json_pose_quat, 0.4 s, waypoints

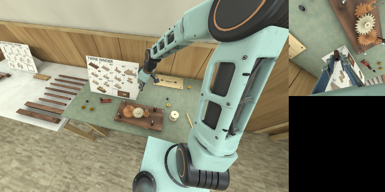R 431 301 150, 7 26 -96, -97 26 -1, 21. Base. Camera -11 154 692, 55 16 -82, 27 -96 0
{"arm": {"position": [0.431, 0.301, 0.150], "rotation": [0.108, -0.603, 0.786, 0.079], "gripper": 0.021}, "base": [0.000, 0.000, 0.000]}

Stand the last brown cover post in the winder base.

{"arm": {"position": [0.317, 0.398, 0.174], "rotation": [0.104, -0.587, 0.799, 0.078], "gripper": 0.000}}
